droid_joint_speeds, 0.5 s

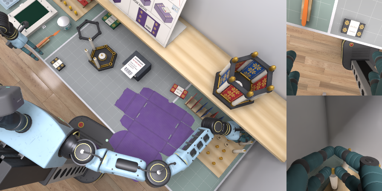R joints 86 82 -97 66 -145 51 -12, 490 -791 149, 33 -80 -50, -92 -38 0, 0, tips 19 -6 132, 19 7 132, -19 8 132, -19 -12 131. L joints 9 91 11 133 -75 103 -45, 326 321 190, 0 0 -100, 0 -100 0, 112, tips 19 66 131, 19 -66 131, -19 -66 131, -19 66 131. Torso joints 631. Base. Camera 162 -431 1154, 24 14 -96, 50 -87 0

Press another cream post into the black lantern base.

[0.08, 0.03, 0.07, 0.03, 0.03, 0.08, -0.14, 1.00, 0.000, 0.002, 0.001, 0.000, -0.002, 0.001, 0.000, 0.000, 0.000, 0.000, 0.000, 0.000, 0.00, 0.00, 0.00, 0.00, 0.00, 0.00, 0.00, 0.00, 0.000, 0.000, 0.000, 0.000, 0.000, 0.000, 0.000, 0.000, 0.000, 0.000, 0.000, 0.000, 0.000, 0.000, 0.000, 0.000]
